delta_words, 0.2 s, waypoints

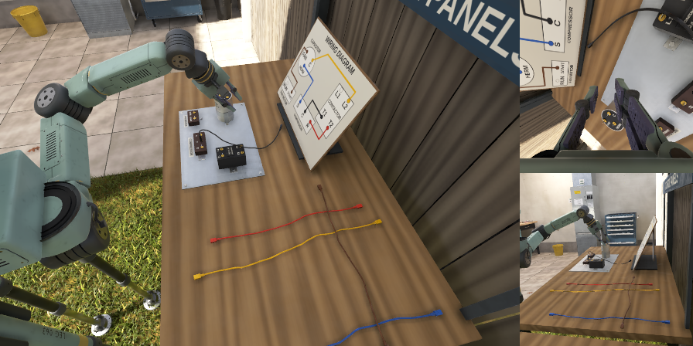R -89 526 709, 42 84 34, -70 54 -47, 28. Base. Camera 1522, 0 79 62, 100 1 0

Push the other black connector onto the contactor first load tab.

R right 27 down 12 near 2 tipaway 7 cw 15 tipleft 9 B500500500
